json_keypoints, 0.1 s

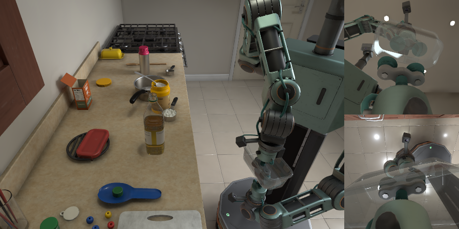R 466 33 140, 0 -2 -100, -53 -85 2, 0. L 439 39 95, 1 1 100, 52 85 -1, 40. Camera 1030 187 719, -59 -56 -58, -69 72 0
{"right": {"points": [466.1, 35.5, 259.8, 470.8, 41.9, 139.7, 460.3, 24.9, 140.0]}, "left": {"points": [437.1, 37.4, -25.1, 454.4, 64.0, 94.4, 422.9, 13.0, 95.3]}}

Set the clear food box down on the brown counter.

{"right": {"points": [505.8, 0.1, 274.8, 510.5, 6.4, 154.6, 499.7, -10.4, 155.0]}, "left": {"points": [436.8, 37.5, -54.2, 454.4, 64.1, 65.3, 422.9, 13.0, 66.3]}}
